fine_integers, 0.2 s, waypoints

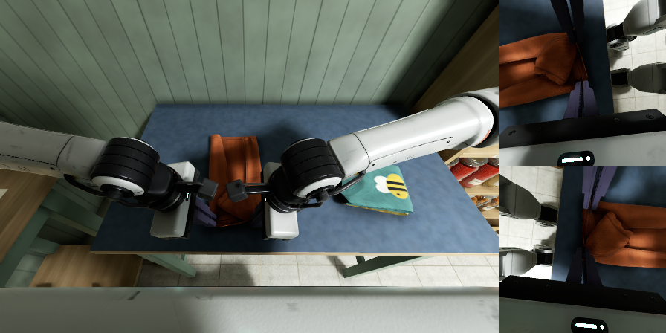R 307 -17 28, 9 23 -97, 100 0 9, 5. L 308 95 28, 9 -23 -97, -100 0 -9, 5. Base. Head 0 54. Camera 143 0 478, 58 0 -81, 0 -100 0
30676,-1667,2767,-21283,-21473,-3503,491,30794,9535,2761,21244,-21506,3439,500,0,0,0,-16,9497

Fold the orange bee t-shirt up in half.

31070,-1582,4462,-21179,-21488,-3693,673,31085,9655,4555,21176,-21442,3712,36,-7,-1,1,-11,9495
